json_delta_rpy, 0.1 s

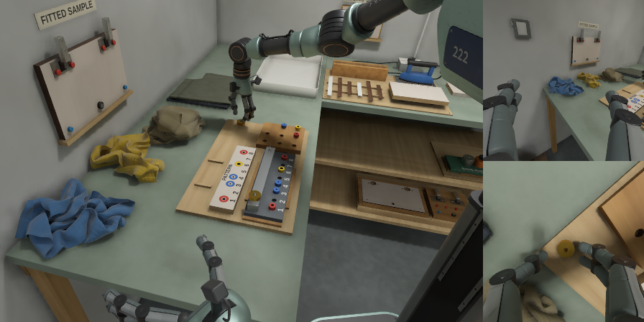R 397 -665 52, 0 1 -100, -52 86 1, 47, tips 0 -33 145, 12 31 146, -12 31 146. L 594 102 229, 63 -77 -7, -77 -63 -5, 126, tips 0 75 145, 12 -74 147, -12 -74 147. Base. Camera 525 388 635, -10 -79 -60, -99 11 3

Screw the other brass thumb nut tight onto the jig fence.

{"right": {"position": {"x": 0.1, "y": -0.2, "z": -0.4}, "rotation": {"roll": -0.2, "pitch": -0.1, "yaw": 0.1}}}
